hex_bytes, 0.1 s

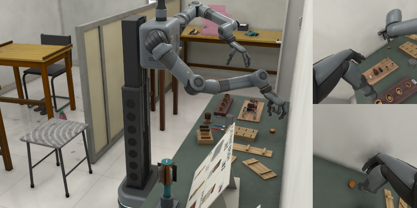R 621 778 1643, 0 100 0, 79 0 -62, 39, tips 17 19 124, 26 75 125, 6 75 125, -13 40 67. L 482 600 1995, -7 99 -14, -89 0 45, 96, tips 17 13 122, 29 -106 123, 6 -107 125, -18 -107 121. Base. Camera 885, -1 39 92, 100 1 0

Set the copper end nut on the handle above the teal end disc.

80C80486E800800800974800800800800800800800800800800800800800800800800800800000800800800800800800800800800800800800800800800
